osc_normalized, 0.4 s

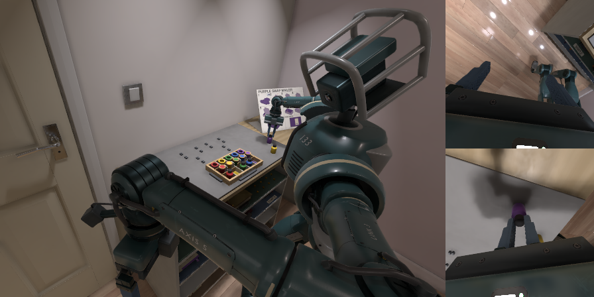R 219 -590 68, -1 14 -99, -100 -1 0, 18. L 375 450 246, 0 0 -100, 0 -100 0, 110. Base. Camera 221 643 650, 20 -84 -51, -96 -28 8

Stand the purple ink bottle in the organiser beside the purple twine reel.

[0.008, 0.038, 0.062, 0.000, 0.000, 0.000, 1.00, 0.000, 0.000, 0.000, 0.000, 0.000, 0.000, -1.00, 0.000, 0.000, 0.000]
